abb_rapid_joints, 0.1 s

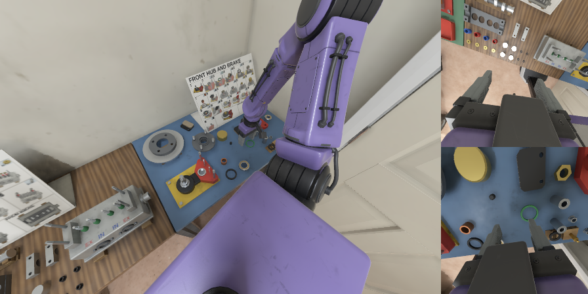R joints 157 29 -35 127 -19 -23 -4, 312 -455 71, 0 1 -100, -17 -99 -1, 60. L joints 167 -7 -37 99 40 -89 -13, 420 429 379, 0 0 -100, 0 -100 0, 94. Torso joints 756. Base. Head -46 56. Camera 99 -51 659, 39 -40 -83, -72 -70 0
T_ROB_R: MoveAbsJ [157.0,29.4,-34.7,126.9,-19.0,-22.5,-4.5], vmax, fine, tool0;
T_ROB_R: g_MoveTo 59.9;
T_ROB_L: MoveAbsJ [167.0,-7.1,-36.7,99.3,40.1,-89.0,-12.7], vmax, fine, tool0;
T_ROB_L: g_MoveTo 94.0;
Set_torso [755.8];
Set_base [0.0,0.0,0.0];
Set_head [-45.8,56.2];

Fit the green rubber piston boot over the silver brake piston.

T_ROB_R: MoveAbsJ [155.1,34.6,-37.8,121.7,-20.9,-22.5,-8.0], vmax, fine, tool0;
T_ROB_L: MoveAbsJ [166.9,-7.1,-36.7,99.3,40.1,-88.9,-12.8], vmax, fine, tool0;
Set_head [-45.7,56.2];
